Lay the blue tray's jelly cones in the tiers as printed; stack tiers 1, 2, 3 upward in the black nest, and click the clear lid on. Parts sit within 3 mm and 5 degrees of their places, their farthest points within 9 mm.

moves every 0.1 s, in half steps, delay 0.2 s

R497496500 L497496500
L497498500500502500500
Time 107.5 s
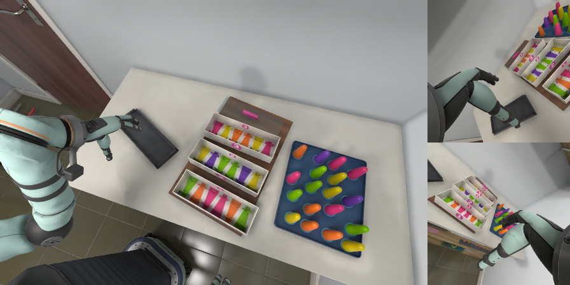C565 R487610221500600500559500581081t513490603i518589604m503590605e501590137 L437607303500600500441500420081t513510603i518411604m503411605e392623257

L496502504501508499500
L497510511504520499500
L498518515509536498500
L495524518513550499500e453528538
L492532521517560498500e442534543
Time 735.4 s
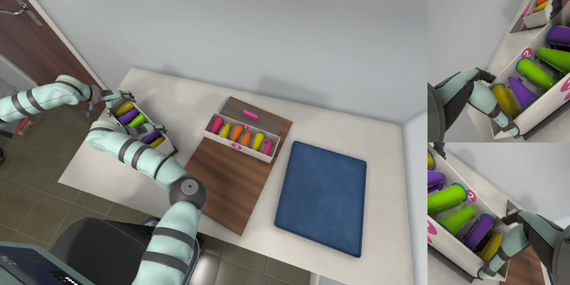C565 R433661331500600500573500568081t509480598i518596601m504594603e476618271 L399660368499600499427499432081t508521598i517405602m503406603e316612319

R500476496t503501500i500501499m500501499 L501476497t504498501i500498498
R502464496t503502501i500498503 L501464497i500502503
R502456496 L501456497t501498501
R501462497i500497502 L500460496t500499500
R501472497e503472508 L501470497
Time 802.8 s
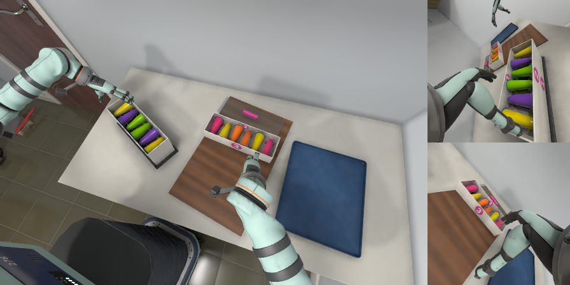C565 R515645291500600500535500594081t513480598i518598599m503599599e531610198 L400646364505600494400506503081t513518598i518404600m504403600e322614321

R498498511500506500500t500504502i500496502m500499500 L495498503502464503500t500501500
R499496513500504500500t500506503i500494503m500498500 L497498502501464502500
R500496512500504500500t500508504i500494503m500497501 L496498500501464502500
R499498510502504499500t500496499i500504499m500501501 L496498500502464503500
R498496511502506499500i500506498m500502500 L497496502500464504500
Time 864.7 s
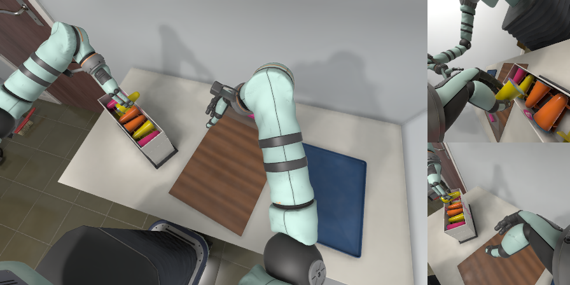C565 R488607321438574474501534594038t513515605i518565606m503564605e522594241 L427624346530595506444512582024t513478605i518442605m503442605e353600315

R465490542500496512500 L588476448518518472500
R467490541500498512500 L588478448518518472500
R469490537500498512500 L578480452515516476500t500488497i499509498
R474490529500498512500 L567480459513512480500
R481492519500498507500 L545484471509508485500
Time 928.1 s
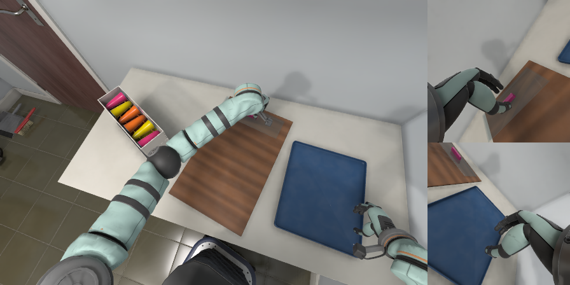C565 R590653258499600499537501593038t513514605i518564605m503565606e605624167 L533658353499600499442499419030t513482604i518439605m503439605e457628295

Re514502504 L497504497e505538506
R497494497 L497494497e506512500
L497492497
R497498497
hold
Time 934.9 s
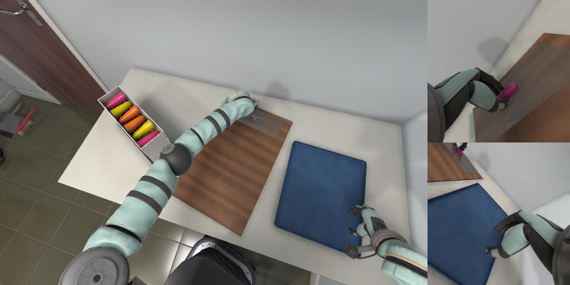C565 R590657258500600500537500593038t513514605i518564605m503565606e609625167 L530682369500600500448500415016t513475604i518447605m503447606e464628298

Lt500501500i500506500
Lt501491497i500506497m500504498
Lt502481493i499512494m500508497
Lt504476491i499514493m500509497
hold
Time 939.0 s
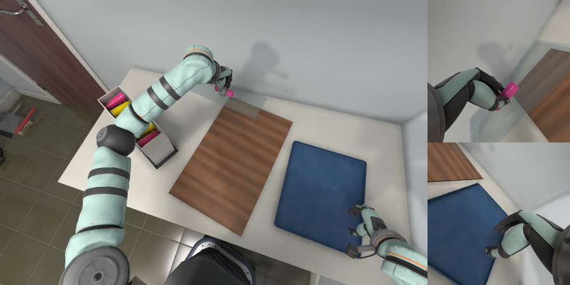C565 R590657258500600500537500593038t513514605i518564605m503565606e609625167 L501634364501600500442500419008t514472604i518451605m504452605e428613306

L489496496
L475494493
L451494489500504500500
L428494484500506500500
L410494483500506500500
L398494481500506500500
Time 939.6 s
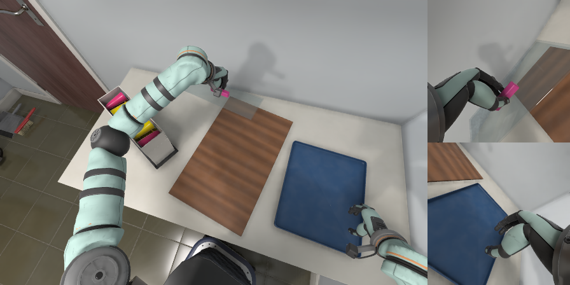C565 R590657258500600500537500593038t513514605i518564605m503565606e609625167 L493633362501600500441500420008t514472604i518451605m504452605e418612304

L394494480500508500500
L394494480498508502500
L392494480498506502500
L392494480500506500500
L392492478500508500500e433462445
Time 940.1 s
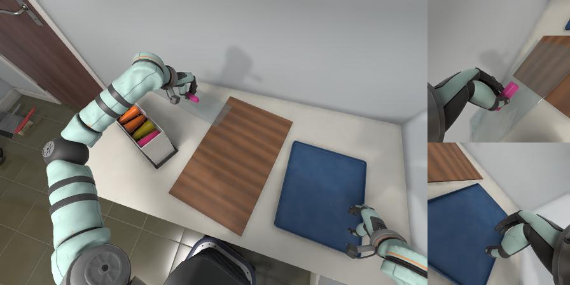C565 R589657258500600500537500593038t513514605i518564605m503565606e608625167 L466633358501600500436500424008t514472604i518451605m504452605e393607292

Re500500502 L392492478498508502500e442462442
L394494478498508502500e451472444
Re499502504 L396494479500508502500e456510451
L396492480500506502500
L400496481500506502500
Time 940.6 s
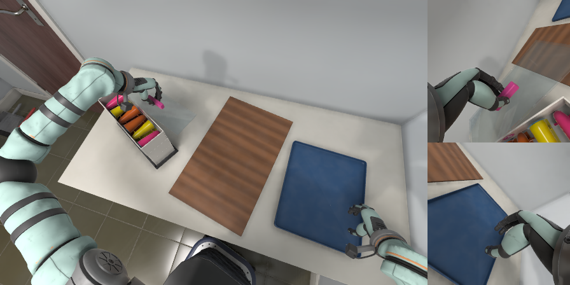C565 R589657258500600500537500593038t513514605i518564605m503565606e608625167 L437632352501600500430500428008t514472604i518451605m504452605e377601277

L422500483
L444504485500502500500
L467506490
L485506495500502502500
L494504497
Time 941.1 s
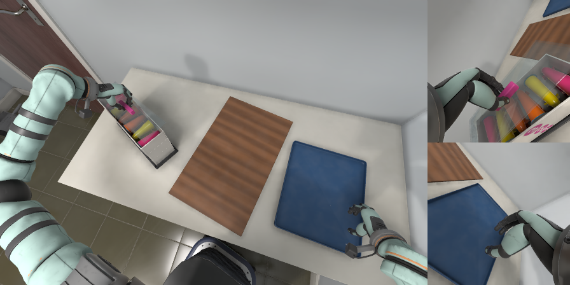C565 R589657258500600500537500593038t513514605i518564605m503565606e608625168 L416633349501600501427501431008t514472604i518451605m504452605e371610269

L498502498
hold
L501496496
hold
hold
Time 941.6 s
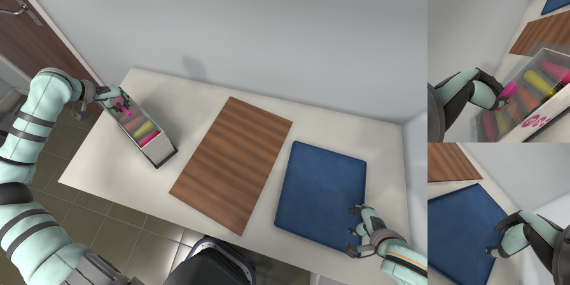C565 R589657258500600500537500593038t513514605i518564605m503565606e608625168 L415634349500600500427500432008t514472604i518451605m504452605e371610269

hold
hold
hold
L501494496
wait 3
L503498496500502500500
L503500496502504500500
L500502498504506503500
L500504498504508503500
L501504496502506500500
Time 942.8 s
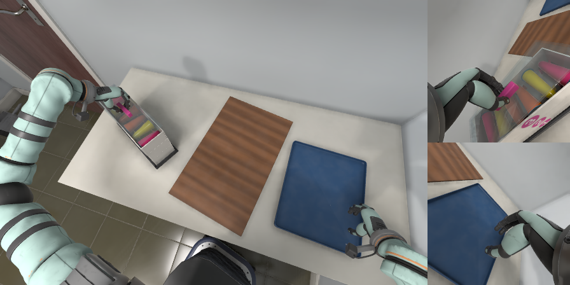C565 R589657258500600500537500593038t513514605i518564605m503565606e608625168 L415635349500600501425500433008t514472604i518451605m504452605e371611269

L501504496502504500500
hold
L501498496
L501498496
hold
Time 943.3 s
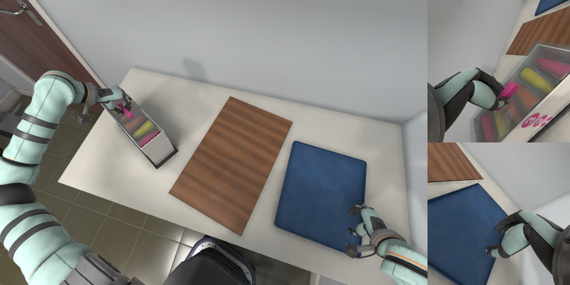C565 R589657258500600500537500593038t513514605i518564605m503565606e608625168 L415637349499600503423501437008t514472604i518451605m504452605e371613269

hold
L500496498
hold
L501498496
L501500496
L500502498
L500502498
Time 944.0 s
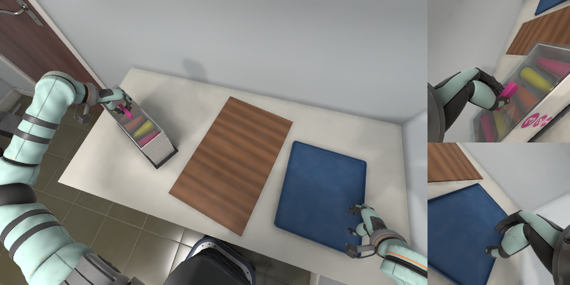C565 R589657258500600500537500593038t513514605i518564605m503565606e608625168 L415638349499600503423501437008t514472604i518451605m504452605e371613269

L501502496
L501502496
L501502496
L501502496
hold
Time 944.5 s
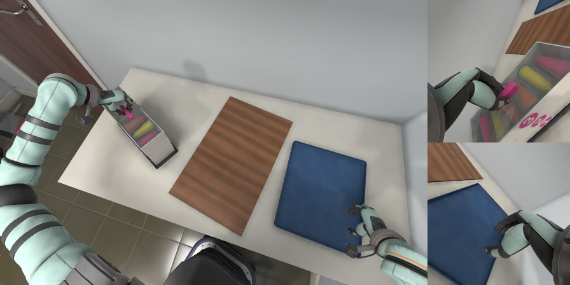C565 R589657258500600500537500593038t513514605i518564605m503565606e608625168 L415639349499600503423501437008t514472604i518451605m504452605e371614269

L500502498
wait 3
L501504496
L501506496
L500512498
L500518498
L498520498
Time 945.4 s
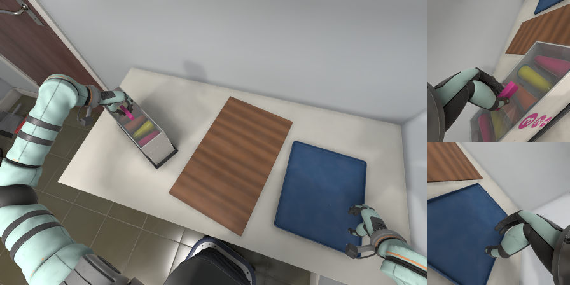C565 R589657258500600500537500593038t513514605i518564605m503565606e608625168 L415640349499600503423501437008t514472604i518451605m504452605e372614269

L498524498
hold
hold
hold
hold
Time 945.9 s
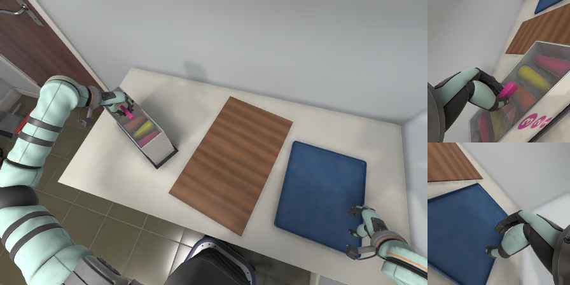C565 R590657258500600500537500593038t513514605i518564605m503565606e608625168 L416640349499600504423501437008t513473604i518452605m504452604e372615269

L498514498
L498508498
L498504498
L498498498
L499494496
L499492496
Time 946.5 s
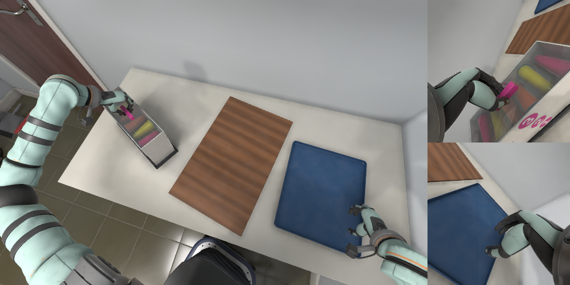C565 R590657258500600500537500593038t513514605i518564605m503565606e608625168 L415640349499600503423501437008t514473604i518452605m504452605e372614269

L501490496
L501488496
hold
hold
hold
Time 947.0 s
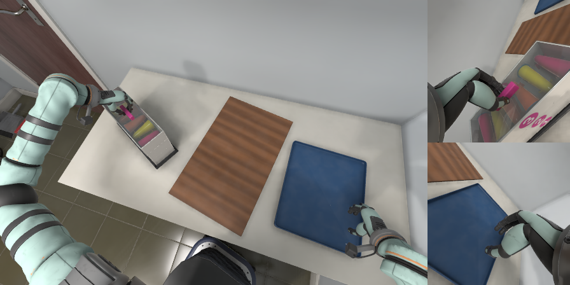C565 R589657258500600500537500593038t513514605i518564605m503565606e609625167 L415639349499600503423501437008t514473604i518451605m504452605e371614269

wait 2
L501496496t499496500i500501500m500501500
L501498496t499492498i499504499m500502499
L501498496t500488496i499507497m500504498
L501500496t500487496
Li500508497m500505498
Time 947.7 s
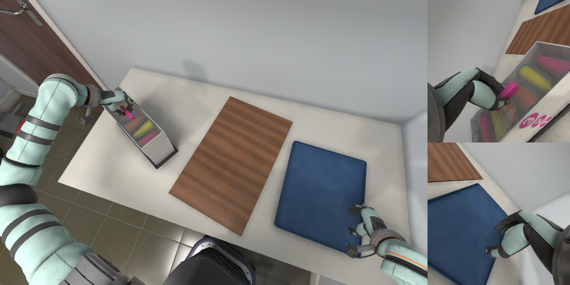C565 R589657258500600500537500593038t513514605i518564605m503565606e608625167 L415639349499600503423501437010t514473605i518450606m504451606e371614269

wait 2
Lt500494498i499504499m500502499
Lt500499500i499500500m501500500
L500496498t500501500i500499500m500499500
L500494498t500502500i500498500m500498500
L501488496t500502500i500498500m500498500
L500476498t500502500i500497500m500497500
L500458502t500507500i500492500m500490500
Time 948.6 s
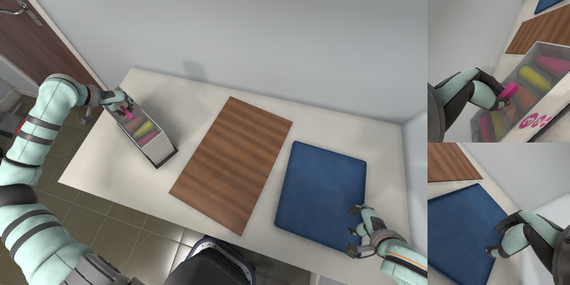C565 R589657258500600500537500593038t513514605i518564605m503565606e608625168 L415639349499600503423501437013t513475605i518449605m504450605e371613269

L498444510t500512500i500487500m500486500
L497442526t499515500i500484500m500483500
L496446544i500488500
L493456558
L490464563
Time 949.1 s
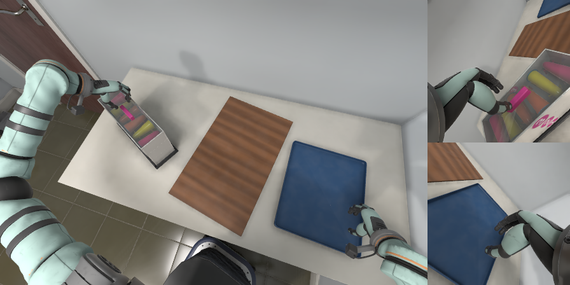C565 R589657258500600500537500593038t513514605i518564605m503565606e608625168 L415628354499600502422500437042t513488605i518434606m504433606e375603275

L488466563
L489468561
L494476552
L500484533
L503490515
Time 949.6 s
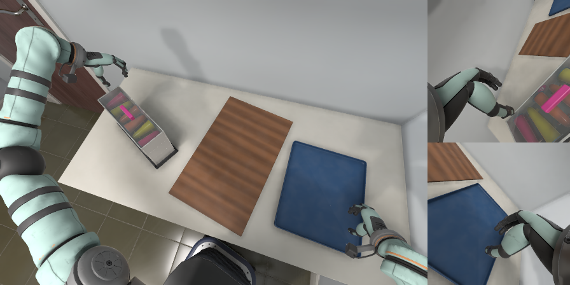C565 R589657258500600500537500593038t513514605i518564605m503565606e608625168 L412619371499600502423501437050t512492605i518430605m504429606e390598290

L503494505
hold
L501496496
hold
hold
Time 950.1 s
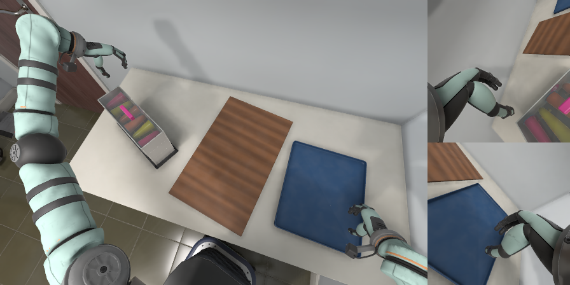C565 R589657258500600500537500593038t513514605i518564605m503565606e608625167 L412618375499600503423501437050t512492605i518430605m504429606e394598293

hold
hold
hold
hold
hold
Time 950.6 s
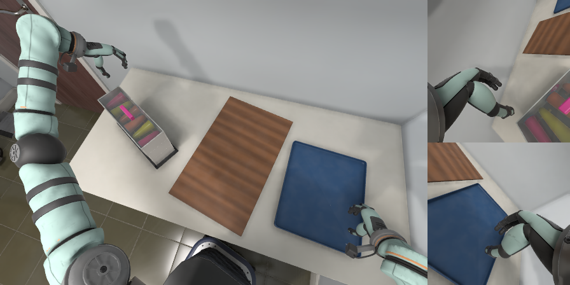C565 R589657258500600500537500593038t513514605i518564605m503565606e608625167 L412618375499600503423501437050t512492605i518430605m504429606e394598293

hold
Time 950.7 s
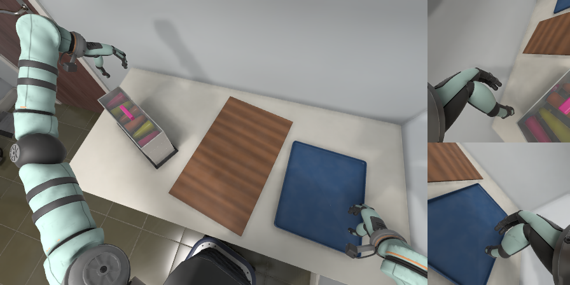C565 R589657258500600500537500593038t513514605i518564605m503565606e608625167 L412618375499600503423501437050t512492605i518430605m504429606e394598293

hold
hold
hold
hold
hold
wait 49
done
